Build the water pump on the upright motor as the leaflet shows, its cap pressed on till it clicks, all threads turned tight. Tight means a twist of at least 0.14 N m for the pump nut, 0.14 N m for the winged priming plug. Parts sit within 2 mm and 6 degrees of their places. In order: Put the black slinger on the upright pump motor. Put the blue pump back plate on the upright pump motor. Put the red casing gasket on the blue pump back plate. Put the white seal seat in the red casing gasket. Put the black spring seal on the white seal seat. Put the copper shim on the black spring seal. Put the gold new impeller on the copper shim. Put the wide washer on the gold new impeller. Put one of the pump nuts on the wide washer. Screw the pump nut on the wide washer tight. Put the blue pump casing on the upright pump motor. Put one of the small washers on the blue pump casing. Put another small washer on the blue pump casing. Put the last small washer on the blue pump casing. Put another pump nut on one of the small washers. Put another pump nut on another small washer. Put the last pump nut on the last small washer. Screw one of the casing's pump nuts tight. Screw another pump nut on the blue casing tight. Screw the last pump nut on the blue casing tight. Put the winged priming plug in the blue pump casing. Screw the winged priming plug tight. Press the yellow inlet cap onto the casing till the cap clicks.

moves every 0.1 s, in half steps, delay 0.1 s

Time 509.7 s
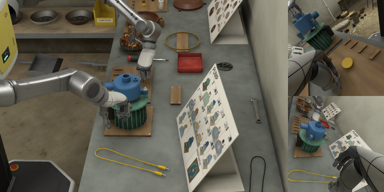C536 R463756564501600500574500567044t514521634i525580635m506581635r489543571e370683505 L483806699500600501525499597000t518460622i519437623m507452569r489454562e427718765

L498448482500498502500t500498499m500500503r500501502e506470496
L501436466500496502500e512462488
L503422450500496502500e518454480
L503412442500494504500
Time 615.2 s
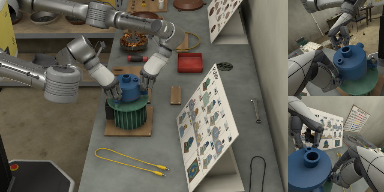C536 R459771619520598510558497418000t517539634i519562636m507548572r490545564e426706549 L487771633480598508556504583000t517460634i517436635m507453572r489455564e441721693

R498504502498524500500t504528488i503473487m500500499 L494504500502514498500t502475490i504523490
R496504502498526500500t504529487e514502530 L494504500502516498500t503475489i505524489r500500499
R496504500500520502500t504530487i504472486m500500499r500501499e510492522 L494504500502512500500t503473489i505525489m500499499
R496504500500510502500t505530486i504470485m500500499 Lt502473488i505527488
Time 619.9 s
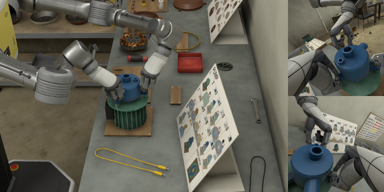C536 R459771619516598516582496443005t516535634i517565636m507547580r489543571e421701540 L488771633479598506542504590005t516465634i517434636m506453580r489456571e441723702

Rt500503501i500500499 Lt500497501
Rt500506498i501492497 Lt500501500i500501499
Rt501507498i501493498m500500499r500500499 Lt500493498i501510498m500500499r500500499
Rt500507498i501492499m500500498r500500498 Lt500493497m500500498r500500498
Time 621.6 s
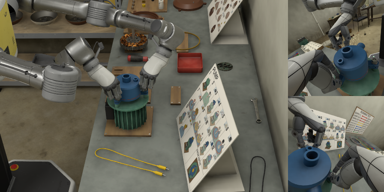C536 R459771618520597511563496422000t516538634i517561635m507548574r489545565e426703548 L487771632480598508554505584001t516462634i517439635m507452574r489456566e441720694

R496504504500524502500t502521492i504478491m500500498r500500499 L498504502502512500500t502480493i504520492
R498502504500526502500t502521492i504477490 L496504502502512498500t502479492i504522491m500500499r500500499
R500502506500526500500t502522492i502475489e514506530 L496504502500512498500t502478492i504523490
R500502506500522500500t502523491i501475488r500501499e514492528 L492504506500512500500t502477491i502525488m500500499r500500499
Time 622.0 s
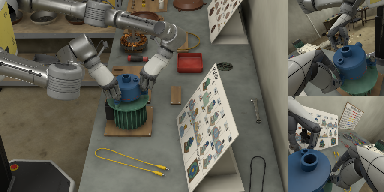C536 R459771618521597507548496412000t516538634i519561635m507548572r489545564e428705553 L488771632481598509560504580001t517462634i520437636m507452573r489455565e440716686

R498502504500514500500t503525490i503474488m500500499 L490504506t502477491i502527488m500500499
Rt502519493i503479491 Lt502482493i502521491
Rt501507498i500493498r500499500 Lt501494499i501507498
Rt500499500i500501500m500500501r500499501 Lt500501500i501499500m500500501
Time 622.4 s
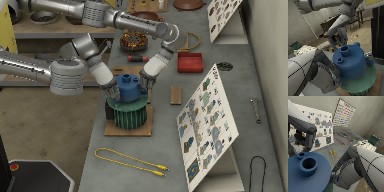C536 R459771618522597506543496410001t516538634i517562635m507548571r489545564e429704554 L488771632481598510562504578001t517462634i518437636m507452572r489455564e439715683

hold
Rt500499500i500501500 Lt500501500i501499500
Rt500499500 Lt500501500i501498500
Rt500497500i500502500 Lt499503500i500496500
Rt499495500i499504499 Lt499505500i500495500
Rt499495500i499505499 Lt499506500i500494500
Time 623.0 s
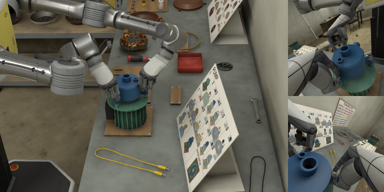C536 R459771618521597506542496410005t516535634i518564636m507548572r489545565e429704555 L488771632481598510563504578005t516464634i519435635m507452573r489455564e439715682

Rt499496500 Li500495501
R498498502500494500500t500499500i500502500 Lt500501500i500496501
R498496500500458500500t500501500m500499503r500499503 L490494504t501498500e500486492
R500492498500420500500i499500501m500499506r500499505e459468427 L490490504e500480490
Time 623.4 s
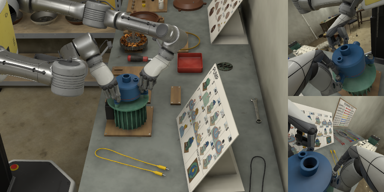C536 R459772619520598509553497415011t515531634i517569635m507547573r489544565e428703552 L488772632481598510563504578012t515469634i519429636m507452573r489455564e439714682

R500492496500400500500r500499505e442466403 Lt500498500i500501500e500486492
R498494496500402498500m500501504e434476403
R498496498500436498500m500500502r500500502 Lt500499500
R498498500502474498500m500500502 Li500501500
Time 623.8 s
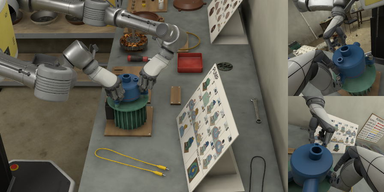C536 R459771618512598517592496461010t516532634i516569636m507547579r489543570e417697535 L488771632481598511563504578009t516467634i519430636m507452573r489455564e439712683

R498500504502494500500 L492498508
hold
Li500501500
hold
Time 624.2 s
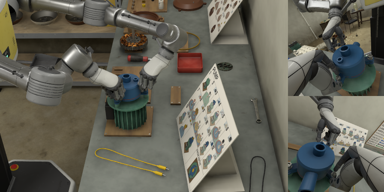C536 R459771618511598518593496464009t516532634i516569636m507547580r489543571e416697534 L488771632481598510563504578009t516466634i519431636m507452573r489455564e439712683

hold
hold
hold
hold
R498498502
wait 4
Li500500499
R498498502500504500500 Li500499499r500500501
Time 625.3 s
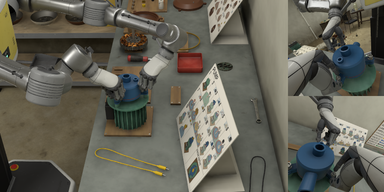C536 R459771618511598519593496463009t516532634i516569636m507547580r489543571e416697534 L488771632481598511563504578008t516466634i519432636m507452573r489455564e439712683

R498498502500526500500 L492498504500492498500t500501500i499499499m500501503r500501504
R498500504500552500500e539514551 L492498504500482498500i498499500m500501507r500501507
R496500508500568500500 L492500510500476500500t500497499i498503499r500501505
R496498508500568500500i500497500 L492498508500474500500t500493499i499507499m500500502r500500501
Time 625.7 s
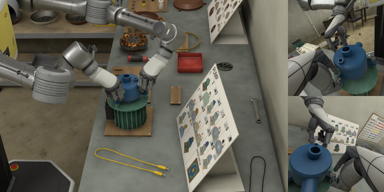C536 R459771618517597515573497432009t516532634i516569636m507547580r489543571e422700542 L488771633480598509552503585006t516466633i517432635m507453579r489457570e442716694

R496498504498546500500t501503501i501494500e531510546 L494498502498482500500t500493498i500507498m500500498r500500498
Ri501493500 L494498500t499503501i499497501m500500501r500500501
R496498500498504500500t501504500i501493499 Lt500497499i501503499
R496500500t501505500i500497500 L494498500500500500500t501481494i503517494m500500499r500500499
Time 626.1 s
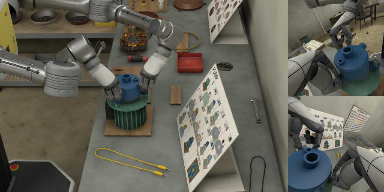C536 R459771618519597511563497422004t516535635i517563636m507547580r489543571e426701548 L487771632480598507548503588005t516465633i517434635m507453580r489457571e442717700

Rt500501499i500497499 Lt502478492i504521492m500500496r500500497
Rt501507498i502491497m500500499r500500499 L496498502t502478492i503517493
Rt501507498m500500498r500500498 Lt502478492i503519492m500500497r500500497
Rt501509498i502489497m500500497 Lt502477491i503521491m500500497r500500497
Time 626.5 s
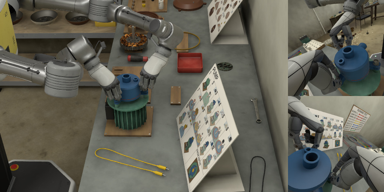C536 R459771618519598511563497422002t516536634i518562636m507547579r489543570e426701548 L487771632480598507547503588000t517462633i518438634m507453575r489457567e442717700

Rt501509498i501489497r500501498 Lt502475490i503522490m500500497r500500497
R498500502t501510497i501488496m500500498r500501498 L494500502t503474490i503524489m500500497r500499498
R496502502t501512496i502487495m500500498 Lt503473489i501526487r500499498
R496504502t501513496i502486495 L494502502t503472488i502526487m500499498
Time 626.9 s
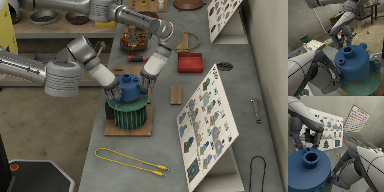C536 R459771618519597511563497422001t516537634i517561636m507547576r489544568e426701548 L487771632480598507547503588000t517462633i517439634m507453572r489456564e442717700

Rt501513496i503484494m500500498r500500499 Lt503471487i505526487m500499498r500499498
Rt501514496i503483494 L494502502t503470487i505527487
R498502502500508500500t501515495i503482493r500500498 L494502502500506500500t504470486i505528485r500499499
R498502502500518500500t501516495i503481493 L494502502500510500500t504469485i505529485
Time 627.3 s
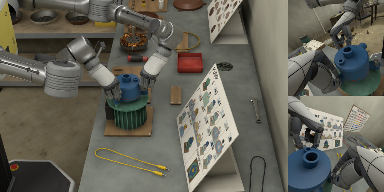C536 R459771618520597511561496421000t516537634i517561636m507547574r489544566e426701549 L487771632480598507548503587000t517462633i518439634m507452570r489455562e442717699

R498504504500522500500t501517494i503480492m500500499 L494502500500514500500t504468485i506530484m500500499r500499499
R496504504500522502500t502519494i504479492 L494502500500514500500t504467484i506531483
R496502504500522502500t502520493i504478491 L494502500502514500500t504466483i507532482m500499499
R498502504500522500500t502521493i503477490m500501499r500500499 L494502500502514500500t504465483i507533482m500499499
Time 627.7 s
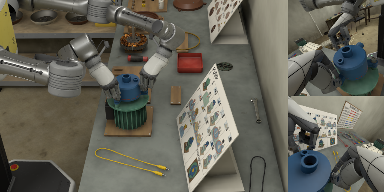C536 R459771618520598508548497412000t517538634i522561636m507547574r489544565e428703553 L488771632480598509556504583000t517461633i517438634m507452569r489454561e442715693

R500502504500522500500t502521492i500476488e508528520 L494502500500516500500t504465482i507533481r500500499
R500502502500520500500t503522491i502475488m500500499r500501499e502546508 L492502502500514500500t504465483m500500499
R500504502t503523491i504474488m500500499 L490502502502510500500t504465483
R500504502t502520493i504478491 Lt503472488i506529486
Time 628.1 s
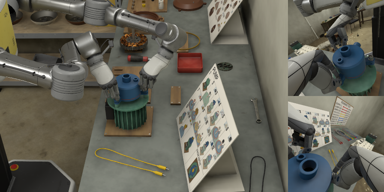C536 R459771618521598506537497407000t516537634i517561636m507547572r489545564e429709555 L488771632480598510562504578001t517461633i517438634m507451568r489454560e440713683

Rt501508498i502492498 L490502502502504498500t501489496i502512496
Rt500501500i500501500m500500501r500499500 Lt500501500i500499500m500500501
Rt500499500
Ri499501500 Li500499500
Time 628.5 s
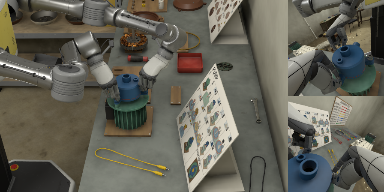C536 R459771618522597505537497407002t516537634i518563636m507548573r489545564e429709555 L488771632481598511563503578003t516463633i517437635m507451569r489454560e439712682

Rt500499500i499501500 Lt500500499i500499500
Rt499497500i499502500 Lt500502500i500497500
Rt499494500i499507499m500500502r500500502
Rt499493500i499507499m500499503r500499504 Li499497500
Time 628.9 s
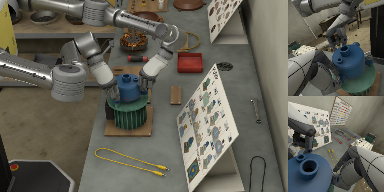C536 R459771618522598505537497407005t516535634i517565636m507548574r489544565e429709555 L488771632481598511563503577005t516464633i517434634m507451569r489454560e439712682

Rt499493500m500499504r500499505
R498500502500496500500t499495501i500501500m499499504r500499504 Li499500500
R500496500500460500500t500499500m499500502r500500503e485472466 L492498504i500502500
R500492496500416500500t500503500m500500502 L490494504t500502500
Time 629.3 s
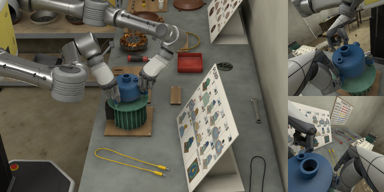C536 R460772619519598509554497416014t515528634i517570635m507547578r489543570e428708552 L488771632481598511563503577006t516465633i517434635m507451569r489454560e439712682

R500492494502390500500t501505500i500499500m500501502e438456393 Lt499503501i499498501m500502509r500503508
R500494496502388498500e426462387 L490496502i500497501m500501507r500502507
R498494498502424496500 Lr500501506
R498496500502468498500 Lm500500502r500500505
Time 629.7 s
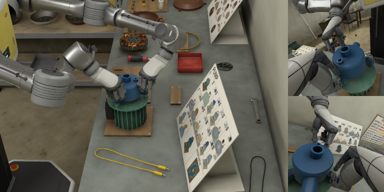C536 R460771618511598519593497462010t516532634i517569635m507547580r489543571e416700534 L487771632481598512563503577010t516468634i517431636m507453576r489456567e439712683

Lm500500502
R500496504 Lm499500502
Lm499500502
Lm500500502
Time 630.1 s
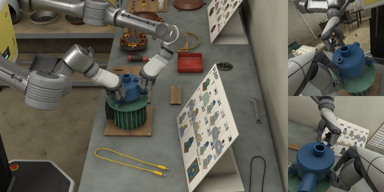C536 R460771618510598520594497465009t516533634i517569635m507547580r489543571e415700532 L488771632481598511563503577010t516468634i517431636m507453578r489456571e439712683

L494496504500490500500m500500502e504500526
L496498506498472500500e519510582
L494500512498466500500t501497500i500504500m500500501
Lt501495500i500506500
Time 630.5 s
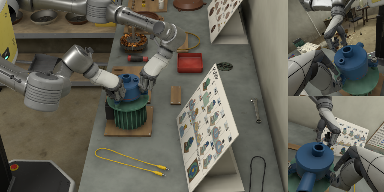C536 R460771618510597520594497465009t516533634i517569635m507547580r489543571e415700532 L488771632480598509551503586009t516467634i517432636m507453580r489456571e443714697

L494498504498492500500i500506500
Lt501496500i500501499
R498500498 Lt500499500i500503499
Lt500493498i501509498m500500499r500500499
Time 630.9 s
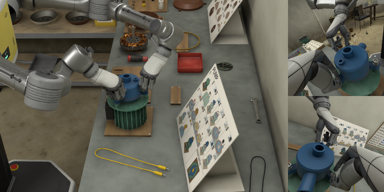C536 R460771618510597520594497465009t516533634i517569635m507547580r489543571e415700532 L487771632480598508548503587004t516465635i517436635m507453580r489456571e443714700

Li501508498m500500498r500500498
Lt500493498i501508498m500500497
L496500502t500492498i501509497r500500498
L496502502t501491497i502509497m500500498r500500498
Lt501489497i502510497m500500498
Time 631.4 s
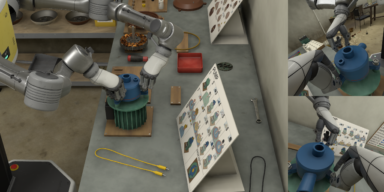C536 R460771618510597520594497465009t516533634i517569635m507547580r489543571e415700532 L487771632480598507548503588001t516463634i517438635m507453577r489456569e443715699

L496502504t501488496i502511496
L496502504500506500500t501487496i502512496r500500499
L494502502500514500500t501486496i502513495m500500499
L496502502500520500500t501486496i502515495r500499499
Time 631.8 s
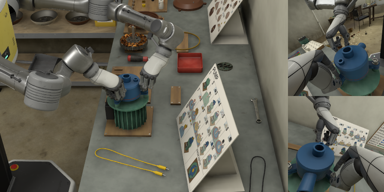C536 R460771618510597520594497465009t516533634i517569635m507547580r489543571e415700532 L487771632480598508552504585001t516463634i518438635m507453576r489456567e442714696

L496502502500524500500t501485495i502516494m500500498r500499499
L494502502500520500500t502484494i503517493
Lt501484494i503519492r500500499
L492502504502504500500t501491497i502511496
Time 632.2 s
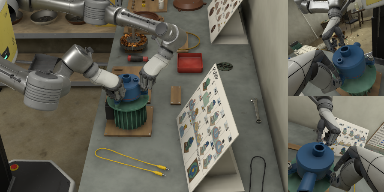C536 R460771618511597520594497465009t516533634i517569635m507547580r489543571e415700532 L488771632481598510562504578001t516463634i517438635m507453574r489455566e440712683

Lt500499500i500501500m500500501r500500501
L492502504t500501500i500499500r500500501
Li500499500
Lt500501500i500499500
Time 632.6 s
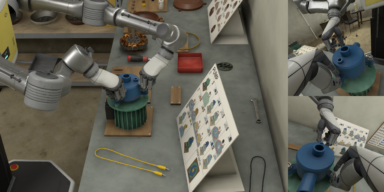C536 R460771618510597520594497465009t516533634i517569635m507547580r489543571e415700532 L488771632481597511563504578003t516464634i517437636m507452575r489455566e439711681

Lt500501500i500498500
Lt499504500i499495500
Lt499505500i499495500
Li499495500
Lt500503500
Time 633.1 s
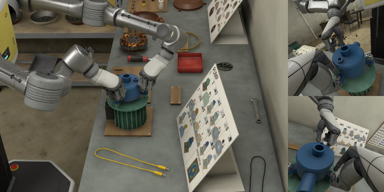C536 R460771618510597520594497465009t516533634i517569635m507547580r489543571e415700532 L488772632481597511563504578010t515468634i516432635m507452575r489455566e439711680

Lt500501500i499500500
L490492504t500499500i500500501m500500502r500501502
Lt500498500i500501500r500501503
Lm500500502r500501504
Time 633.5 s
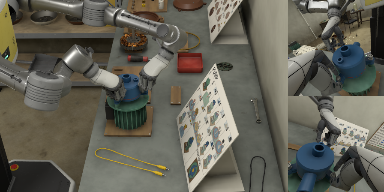C536 R460771618510597520594497465009t516533634i517569635m507547580r489543571e415700532 L488771632481597511563504578010t516468634i516431636m507453576r490456569e439711681

L490496506i500500499m500500502
Lm499500502
Lm499500502
Lm500500502
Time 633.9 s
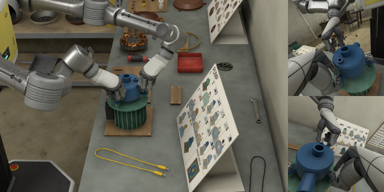C536 R460771618510597520594497465009t516533634i517569635m507547580r489543571e415700532 L488771632481597511563504578009t516468634i517431635m506453579r490457571e439711682

hold
L492496504500498498500m500500501
L494498504500484498500
L494500508498470498500t500501500i500499500
L494500510498470500500t500498500i500502500
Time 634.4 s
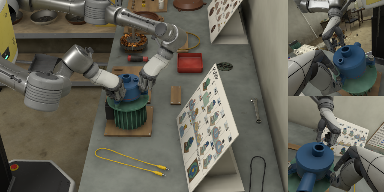C536 R460771618510597520594497465009t516533634i517569635m507547580r489543571e415700532 L488771632481598510554502584010t516468634i517431635m507453580r490457571e442714694

Lt500497500i500504500
hold
Lt500497500i500504500
Lt500497500i500504500
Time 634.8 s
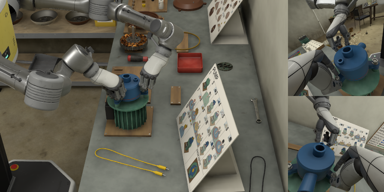C536 R460771618510597520594497465009t516533634i517569635m507547580r489543571e415700532 L487771632480598508549503587006t516465634i517434635m507453580r490457571e443715699

Lt500501500i501504500
Li501504500
Lt500493498i501507498
Lt501491498i501507497m500500498r500500499
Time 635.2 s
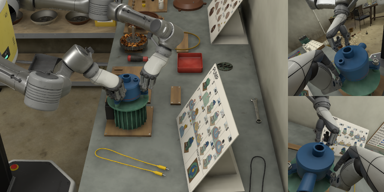C536 R460771618510597520594497465009t516533634i517569635m507547580r489543571e415700532 L487771632480598507548503587005t516466634i517437636m507453580r490457571e443715699

L496500504t501490498i501508497m500500497r500500498
Lt500491498i501508497m500500497r500500497
L496502504t500490498i501510497m500500497
Lt501490497i502511496r500499498
